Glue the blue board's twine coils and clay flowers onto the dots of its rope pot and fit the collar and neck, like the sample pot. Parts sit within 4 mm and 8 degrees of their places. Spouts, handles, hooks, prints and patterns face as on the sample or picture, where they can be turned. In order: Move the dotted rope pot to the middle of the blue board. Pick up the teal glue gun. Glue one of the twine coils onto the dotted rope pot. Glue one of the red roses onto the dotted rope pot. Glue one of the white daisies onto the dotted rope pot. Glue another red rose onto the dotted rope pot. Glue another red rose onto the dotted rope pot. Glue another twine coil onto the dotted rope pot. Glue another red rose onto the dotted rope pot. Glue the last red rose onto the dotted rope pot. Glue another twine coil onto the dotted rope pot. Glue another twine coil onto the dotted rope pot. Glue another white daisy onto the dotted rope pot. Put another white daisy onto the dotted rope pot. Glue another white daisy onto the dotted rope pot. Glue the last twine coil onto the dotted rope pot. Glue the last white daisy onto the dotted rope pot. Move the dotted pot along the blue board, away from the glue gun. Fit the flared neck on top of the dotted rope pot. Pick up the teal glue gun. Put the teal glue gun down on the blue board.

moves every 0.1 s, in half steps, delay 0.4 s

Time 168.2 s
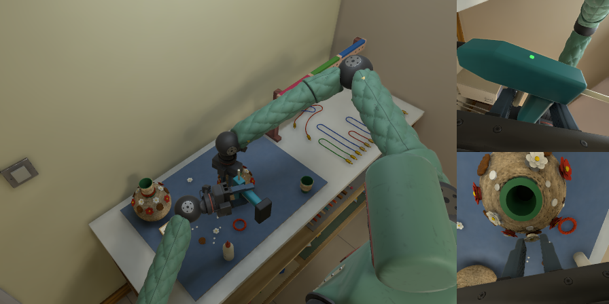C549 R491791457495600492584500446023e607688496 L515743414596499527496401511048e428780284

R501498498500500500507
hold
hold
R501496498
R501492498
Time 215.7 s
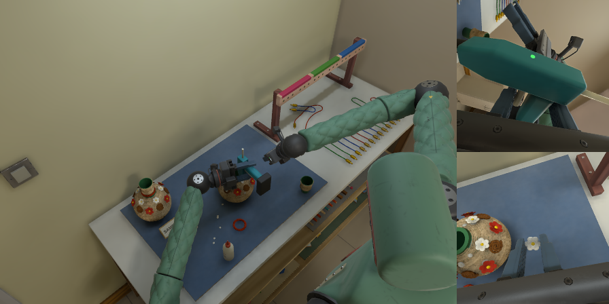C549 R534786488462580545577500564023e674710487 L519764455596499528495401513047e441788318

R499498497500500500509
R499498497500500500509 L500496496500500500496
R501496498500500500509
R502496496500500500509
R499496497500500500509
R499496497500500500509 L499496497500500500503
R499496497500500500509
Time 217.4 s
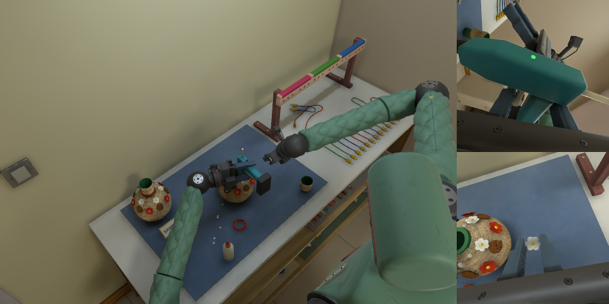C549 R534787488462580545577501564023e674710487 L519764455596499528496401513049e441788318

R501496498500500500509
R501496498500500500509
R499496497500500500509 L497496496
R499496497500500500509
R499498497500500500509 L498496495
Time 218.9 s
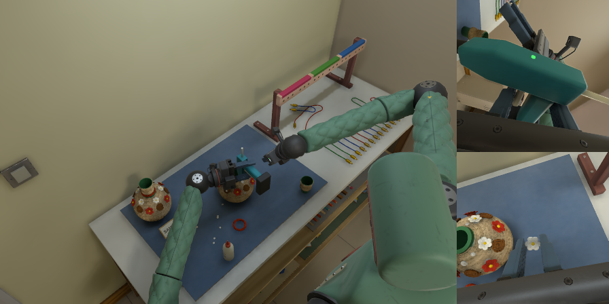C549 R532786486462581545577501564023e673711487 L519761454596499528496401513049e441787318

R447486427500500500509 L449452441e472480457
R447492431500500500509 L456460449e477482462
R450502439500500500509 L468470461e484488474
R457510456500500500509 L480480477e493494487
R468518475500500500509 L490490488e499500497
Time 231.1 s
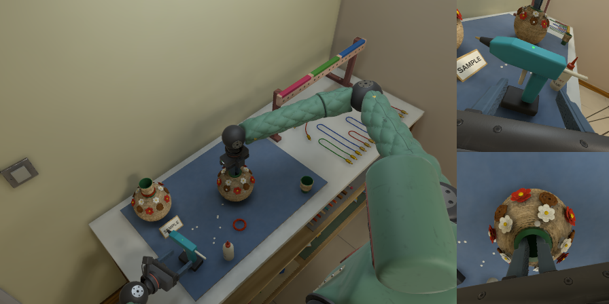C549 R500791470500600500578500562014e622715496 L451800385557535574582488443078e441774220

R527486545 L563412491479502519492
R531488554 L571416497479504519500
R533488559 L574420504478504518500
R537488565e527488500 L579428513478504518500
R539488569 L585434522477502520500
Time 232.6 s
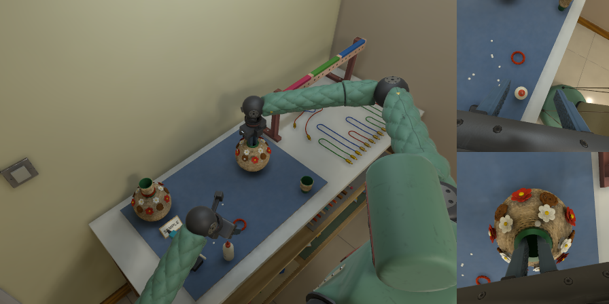C549 R520790510500600500578500562015e644711495 L496770400532586539582495443070e420770277

R511494519 L511588559479504521500
R508494511 L506588555479502521500
R504498502 L504584547479502519500
R501500498 L502580541480502517500
R498500495 L500564527487502513500
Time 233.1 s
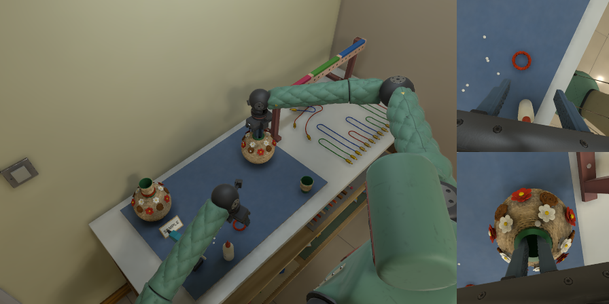C549 R526792522500600500578500562015e648710494 L502789416519596522581497442070e427775307

R499498497 L499544515491502509500
R500496496 L500522504496500504500
R500496496 L500506500499500502500
hold
hold
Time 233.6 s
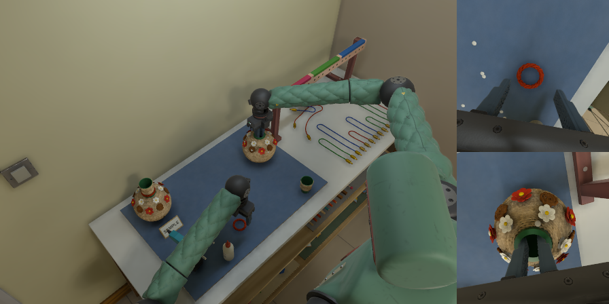C549 R528793524500600500578500562015e648711494 L504812430502600502580499440070e435777324

hold
hold
L497496496
hold
hold
hold
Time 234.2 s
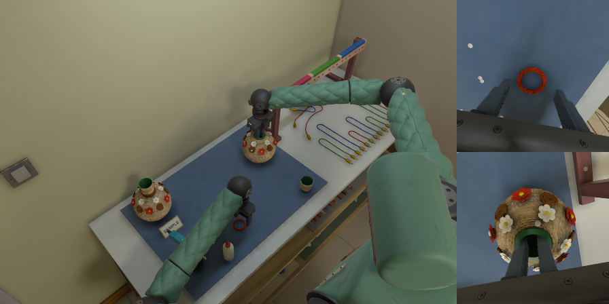C549 R528794524500600500578500562015e648711494 L504816431500600500580500440070e436778326

Le496490509
Le481468515
Le470446521
Le468438524
Le470438525
Le471438526
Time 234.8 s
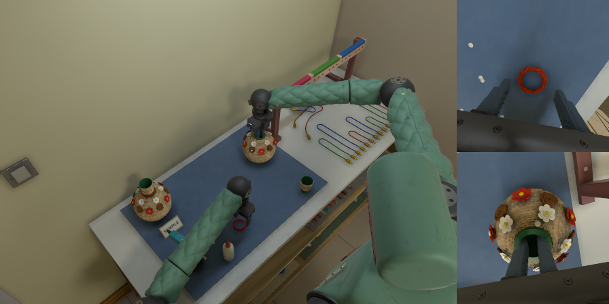C549 R528794524500600500578500562015e648711494 L503816431500600500580500440070e435777326

Le475436528
Le478436527
Le479436528
Le481436529
Le486444524
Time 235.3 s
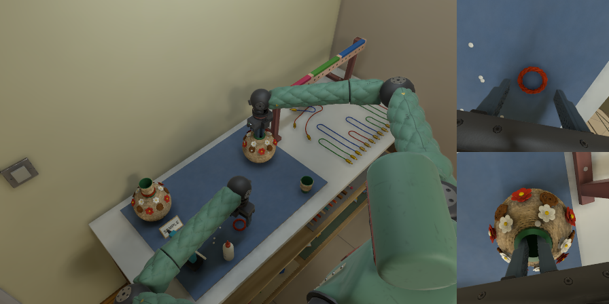C549 R528794524500600500578500562015e648711494 L503816431500600500580500440070e427762331

L499496497
hold
hold
R499496497500500500492 L499528497
R499496497500500500492 L499556497
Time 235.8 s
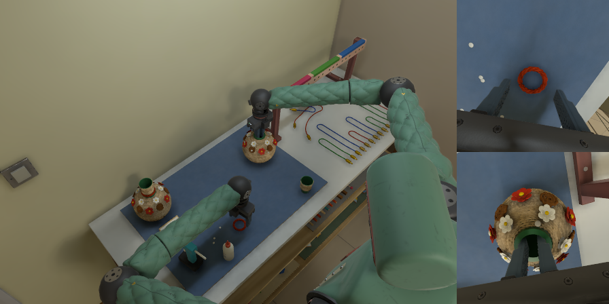C549 R528794524500600500578500562015e648711494 L503816431500600500580500440070e421745336

R499496497500500500492 L500554496
R501498498500500500495 L499528497500500500479
R503494499 L501512498
R503490499
R501482498
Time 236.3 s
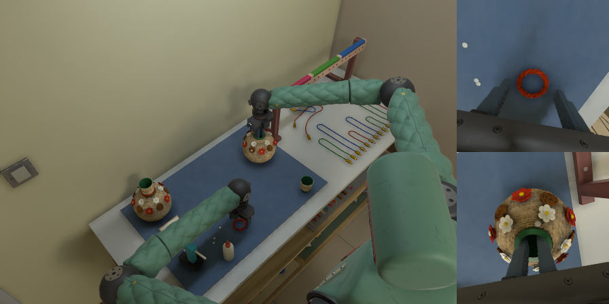C549 R527793524500600500578500562005e648711494 L503822431500600500580500440070e422747336

R500474496
R500464496
R502460496 L501494498
R502458496 L501482498e501490512
R506458492 L503466504
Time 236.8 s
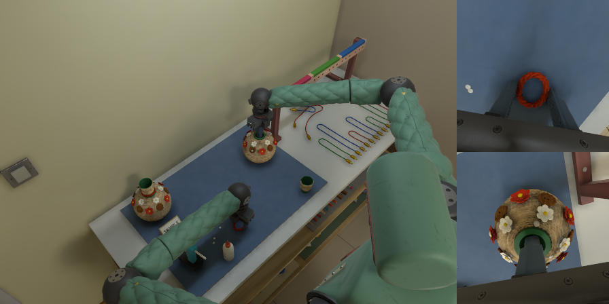C549 R528792524500600500578500562000e649710494 L503826431500600500580500440049e423749336

R522460475 L506450519
R540464455 L512440535
R559480436 L516436557
R570498423500500500540e562496484 L520438575
R573514418500500500540 L525444584
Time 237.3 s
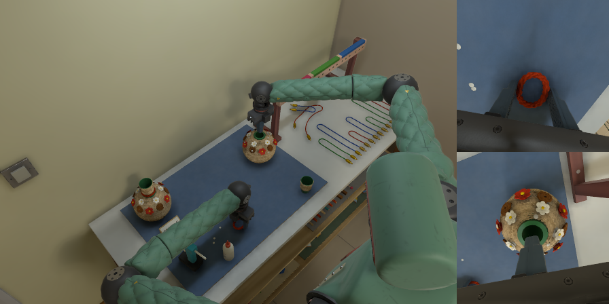C549 R528783524500600500578500562000e651707494 L503823431500600500580500440049e422747337

R572520420500500500540 L523446588
R572526420498500499540 L522450589e547474580
R569528420498500499540 L521456587e549474576
R569530420501500498528 L522454589
R569532420 L525456589
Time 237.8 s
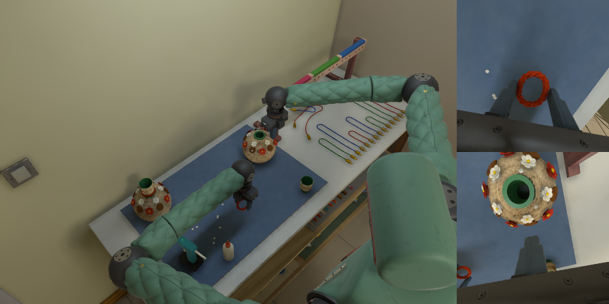C549 R543781509499600500578500562008e667705490 L508808447500600500580500440049e427741350

R570538423 L526456591
R569542425 L525456593
R561546432 L526458591
R549548442 L524460590e575472573
R530544462 L524462590
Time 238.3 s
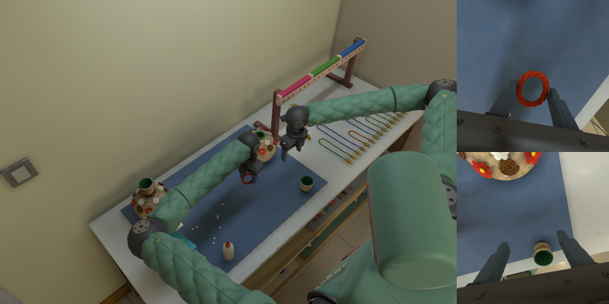C549 R561789489500600501578500562076e684707483 L514797470500600499580499440049e439735369

R519538476 L524460595
R508522488 L525464593
L524466590
L524474586
L522482576
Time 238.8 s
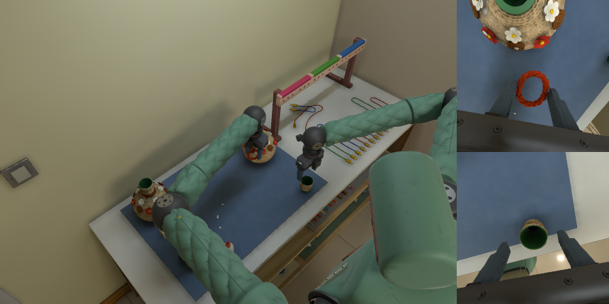C549 R575801474500600501578500562076e695709477 L520787495500600499580499440049e455727386

L516494557
L511504541e580492536
Re493496505 L504506520
hold
hold
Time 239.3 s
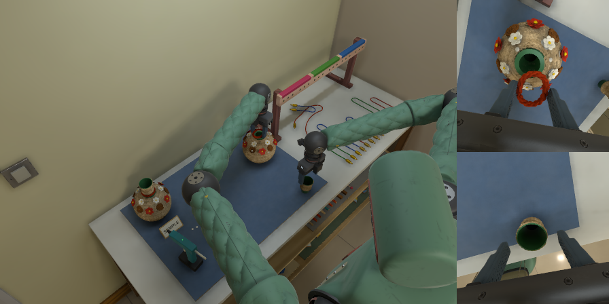C549 R576804473500600500579500562076e696710476 L526781517501600499580499440049e477721401

hold
hold
hold
hold
R497496496 L499496497
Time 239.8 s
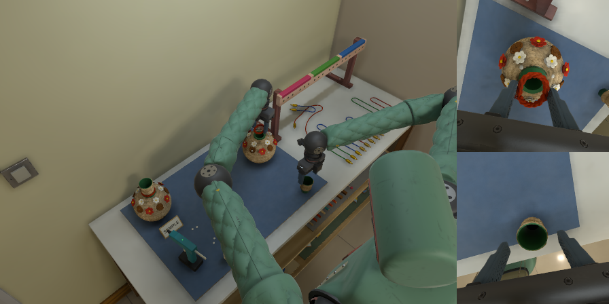C549 R576804473500600501579500562076e695709477 L528782524500600500580499440049e484720404

L499496497
hold
hold
R502506496 L502512496
R502516496 L502528496
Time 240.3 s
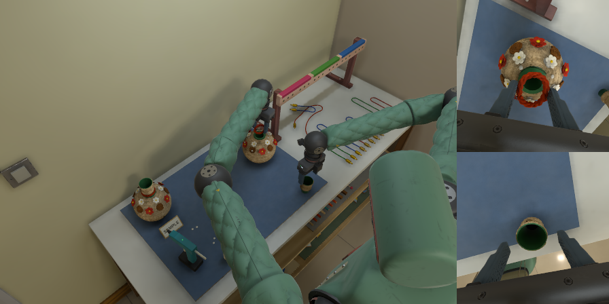C549 R576804473500600500579500562076e695709477 L528782524500600500580500440049e484720404

R501530498 L500532496
R499540497 L500522496
R499538497 L500514496
R498530495 L500506496
R500522496 L500500496
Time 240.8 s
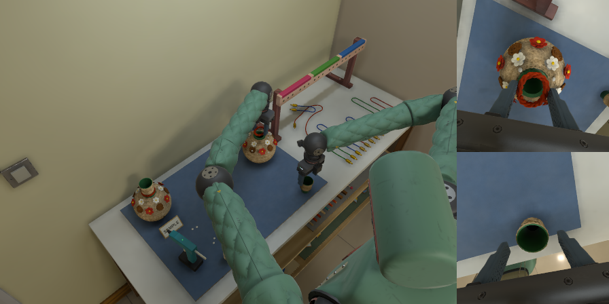C549 R576806473500600500579500562076e695710477 L528786524500600500580500440049e485722404

R500518496499500502472 L500496496502500501515
R501508498
R501502498 L500494496
L500494496
L500492496
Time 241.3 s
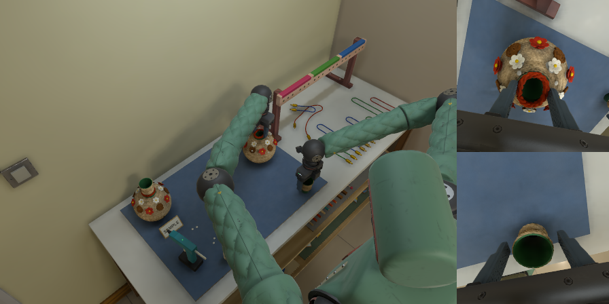C549 R576815473500600500578500562076e692713478 L528789524500600500580500440049e486724404

L499480497
R499496497501500498494 L499468493
R499484497 L492458476
R496466500500500500500 L480458454e462488487
R488446510 L467468432e436496472
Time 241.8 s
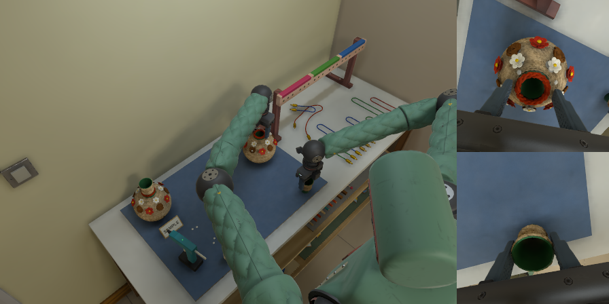C549 R576816473499600500579500562054e692713478 L528789524500600500580500440064e485724404

R476434521 L461482418e426508461
R461430537 L459496408e423520452
R451432549 L461502409e429520451
R446436558 L460508410e432520448
R444440562 L460510410e437520448
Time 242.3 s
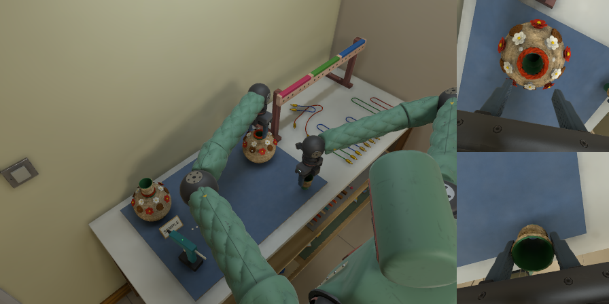C549 R574809474500600500578500562054e693712478 L524780514500600501580501440064e473721399

R443442561 L463510417e445520450
R441444560 L467508423e452518453
R440444562e436488530 L475504438e468514466
R440448562 L482504455e481512479
R439448563 L492500476
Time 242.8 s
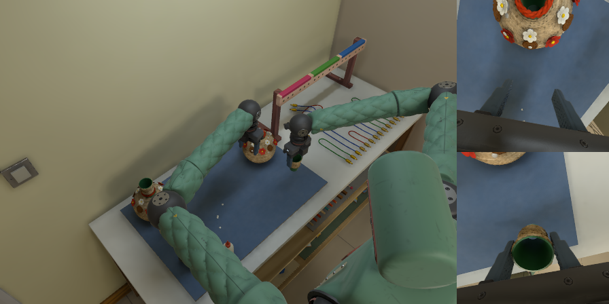C549 R561793489500600500579500562054e685708482 L513782492500600501580501440064e451724384

R441452564
R439454563
R436454564e423492524
R441462560e419492522
R444470557
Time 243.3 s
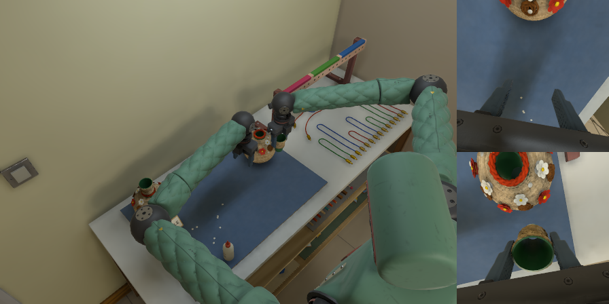C549 R546780505500600499578500562054e671705489 L508784481500600501580500440064e440727373

R457488541 L500496496
R470502529
R486506515
hold
hold
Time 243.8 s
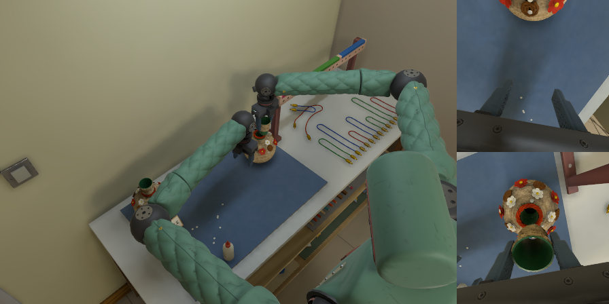C549 R530772521500600499578501562054e655703493 L508784481500600500580500440064e440726373

hold
hold
hold
hold
R497496496
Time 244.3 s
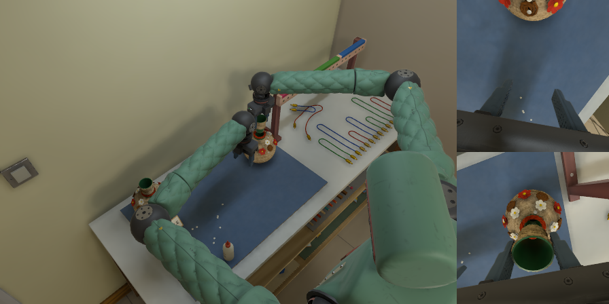C549 R528773524500600500579500562054e651703494 L508784481500600500580500440064e440726373

hold
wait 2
R502506496 L501496503504498497470
R502516496 L505494512508498493500
R502522496 L509494522514498489500
R500518496 L512494530520498488500
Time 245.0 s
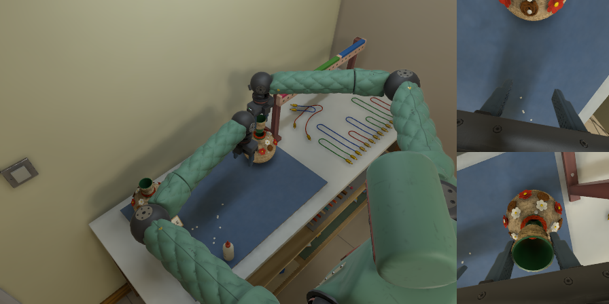C549 R527773524500600500578500562054e650704494 L508784481500600500580500440064e440726373

R500516496 L514494538526496484500
R499514497 L515494541527496482500
R501516498 L516492544528496480500
R501514498 L516492544530496481500
R502514496 L517496542530496479500
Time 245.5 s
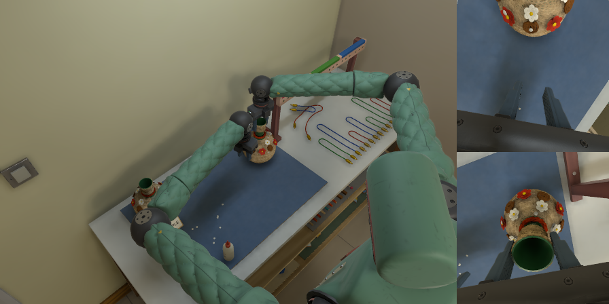C549 R528778524500600500579500562054e650705494 L510783487507599511581501441034e440729372

R500514496 L517498542530496481500e513542493
R500518496 L518502545530496481500
R500518496 L518504545530496481500
R500516496 L519512538528496480500
R500512496 L516514530524496483500
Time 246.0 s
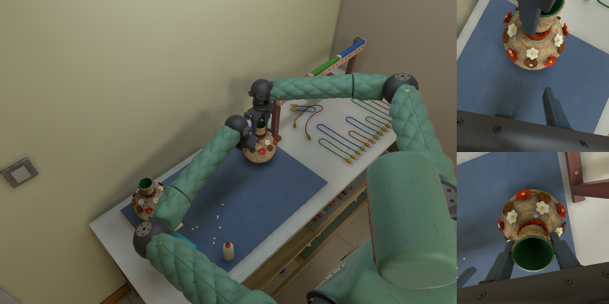C549 R528782524500600500579500562054e650707494 L515783498523591536583501444034e440739368

L512514521520496488500
L507512513514498489500
L504506504
L502500501
L501496498502500501500
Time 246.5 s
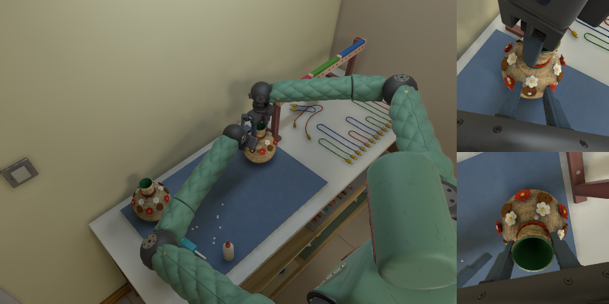C549 R528785524500600500579500562054e650708494 L519785509534576556585500447034e443751365

hold
hold
L503506504500500500497
L507514508500500500496
L510518512
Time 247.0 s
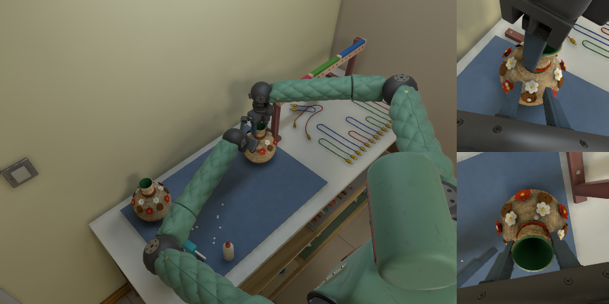C549 R528785524500600500579500562054e650708494 L520787510536572560585500448034e445755364

L508514511
L507512508
L505508503500498500497
L502502501500498500496
hold
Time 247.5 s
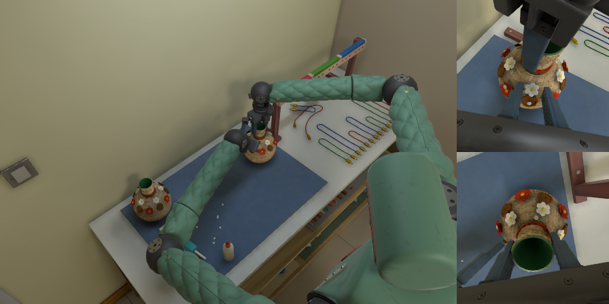C549 R528785524500600500579500562054e649708494 L521790513536572559585500448030e447757365

L501498498500500500497
hold
L499496497
L499492497
L499490497
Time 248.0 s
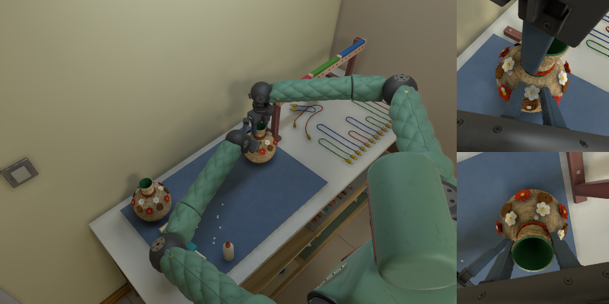C549 R528785524500600500579500562054e649708494 L522792514536572560586500449023e449758366

L500490496
hold
hold
hold
L497486487
L496478473496502503500
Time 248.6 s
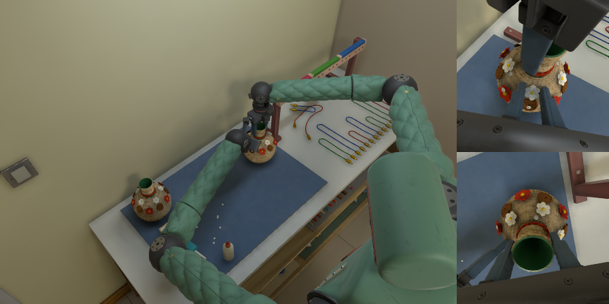C549 R528785524500600500579500562054e649708494 L522792514536572560586500449023e448757366

L504486448489502508500e482480496
R500506496 L518504428482504513500e485478499
R500502496 L532530413476504517500e492484503
R500496496 L541548413473506518500
R500494496 L548564412470506519500
R500494496500500500516 L551568412468506520500
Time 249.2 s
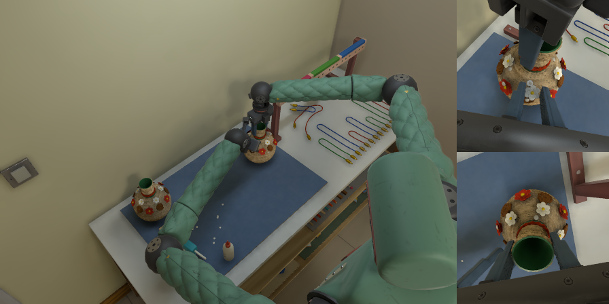C549 R528785524500600500579500562054e649708494 L521789509535574557585500448023e445755364

L550568413470506521500
R500498496 L548568419470506519500e531506527
L543568428473504518500e533506528
R500496496 L539564437476504517500
R504496491 L528554454480504512500
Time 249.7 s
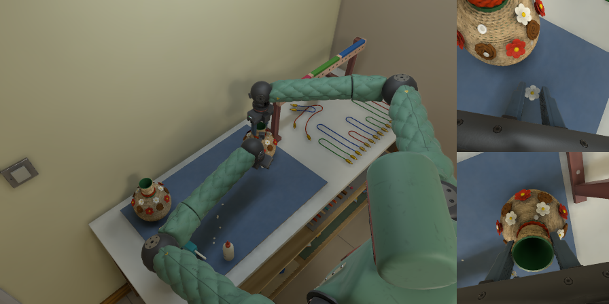C549 R528784524500600500579500562054e650708494 L532802487524590536583501444023e444753365

R510496485 L517540471487502509500
R517496475 L507530486493502505500
R522494469 L502524492
R524496465 L499512497
R524496465500500500461e513498497 L499504497
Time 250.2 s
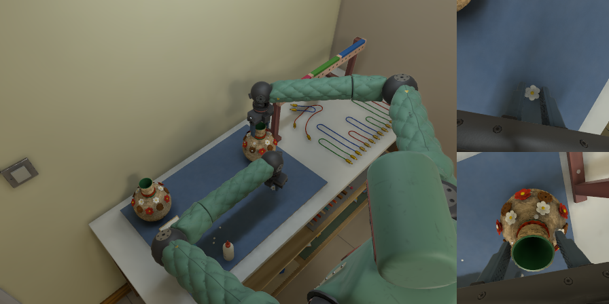C549 R528784524500600500579500562070e650708494 L542819471510598515580500441023e451755370

R518498473499504502500 L499500497
R512496481499508506500 L501498498500500500512
R509500487498510508500 L501498498
R511500487497512510500
R510502485498514513500
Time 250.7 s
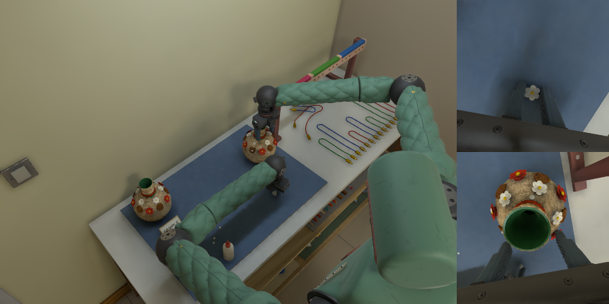C549 R533784517500600500579500562070e656707493 L543825469508599511580500440023e453757370

R512506481497516514500 L499494497
R513510479496518516500 L499486497
R512514481496518516500 L499474497
R508512488499516515500 L501458498
R503510495499512511500 L501448498
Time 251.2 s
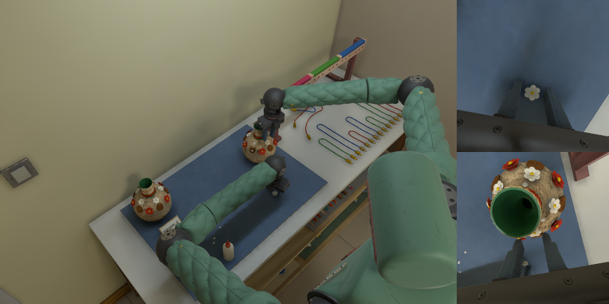C549 R536785514492600499584507554031e663708491 L543825469508599511580500440035e453757371

R501504498499508506500 L499450497e498476513
L499460497
L499474497
hold
R500496496
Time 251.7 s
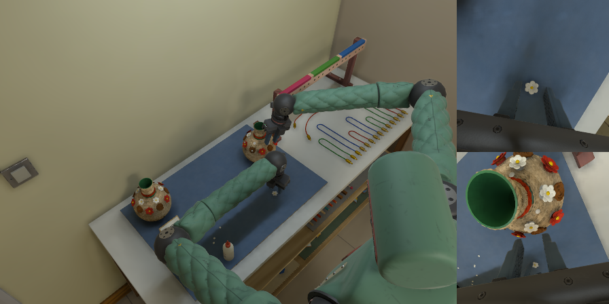C549 R539789511479598499589519542031e672710488 L543818469508599511580500440035e452754371

hold
R499498497500500500497
R495506502500500500496
R490514506
R491516509500500500503
R495512506500500500497
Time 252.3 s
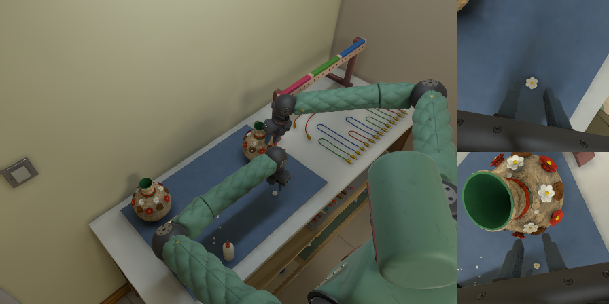C549 R539789511478598499589520540031e673710488 L543813469508599511580500440035e451751372

R496506503500500500497
R498502499
hold
R499496497502500501497
R499494497
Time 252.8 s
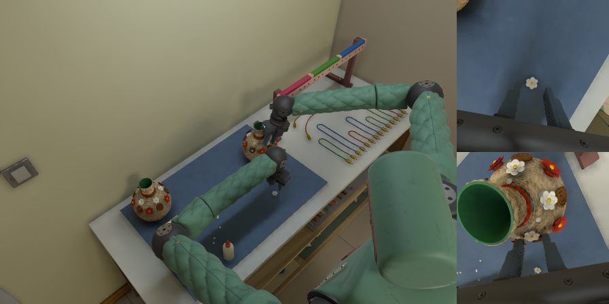C549 R537793513478598499589521540030e670711488 L543813469508599511580500440035e451751372

R499492497501500498497
R499490497
hold
R502490496500500500496
R502490496500500500509
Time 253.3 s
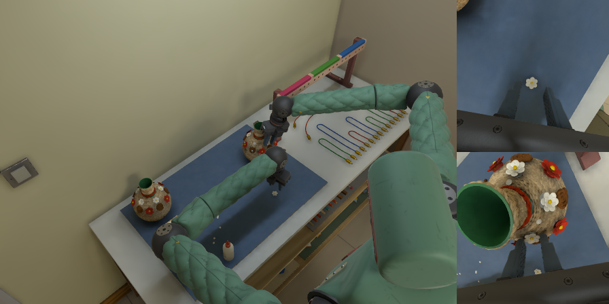C549 R537793513478597499589521540024e670712488 L543813469508599511580500440035e451751372

hold
hold
R500492496502500501509
R500492496502500501509
R500494496500500500509
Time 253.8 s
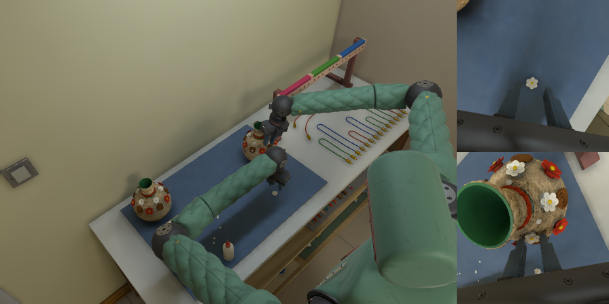C549 R537793513479598499589520540022e670711489 L543813469508599511580500440035e450751372

R502494496500498500509
R502494496500498500509
R499494497500500500509
R499492497500500500509
R499492497502500501509
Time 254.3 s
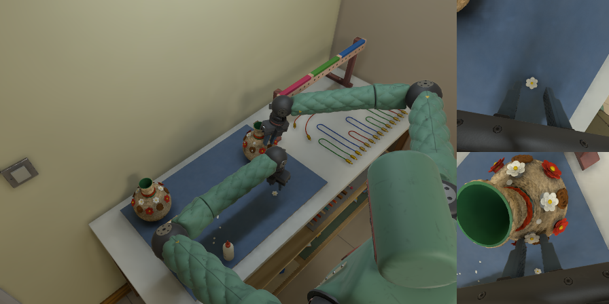C549 R536793513479598499589520540023e670711489 L543813469508599511580500440035e450751372

R502494496502500501509
R502498496500500500509
R502500496500500500510
R499500497500500500507
hold
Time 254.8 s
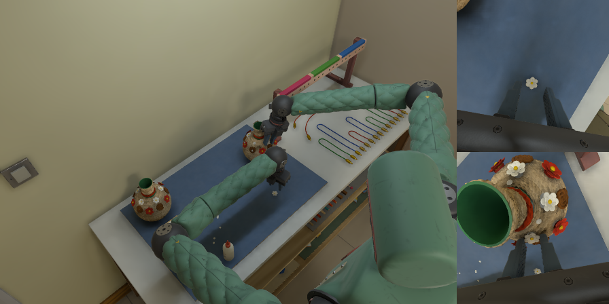C549 R536792513478598499589520541023e670711488 L543813469508599511580500440035e451751372

hold
R502496496
R504490493
R505484489
R507482490502504501500
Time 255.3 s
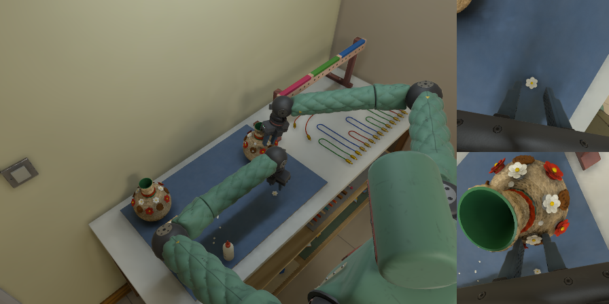C549 R537793513478598499589520541030e670712488 L543813469508599511580500440035e451751372

R512482490502508501500
R519482494503516504500
R524482496503522504500
R531484500504530504500
R536484505506534505500
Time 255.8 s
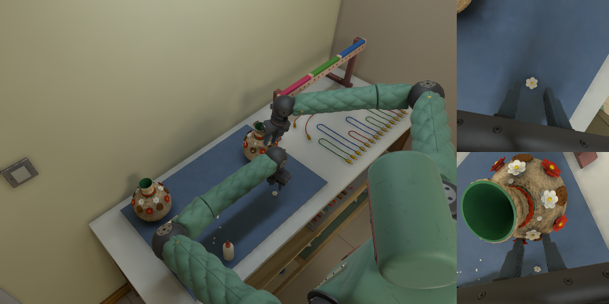C549 R538791512478598500590520539030e671711488 L543813469508599511580500440035e451751372

R536488509505534507500
R535488515505536507500
R529490522504536506500e517492493
R523492530506534505500e511492496
R514492534506534505500e503502499
